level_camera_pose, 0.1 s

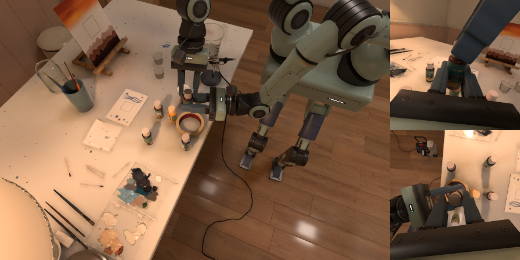R -19 530 446, -6 93 -36, -99 -2 12, 31. L -28 582 442, -100 0 5, 5 0 100, 28. Camera 713, 0 86 51, 100 0 0
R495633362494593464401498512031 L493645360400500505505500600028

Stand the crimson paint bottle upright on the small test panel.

R495633362494593464401498512024 L493645360400500505505500600021
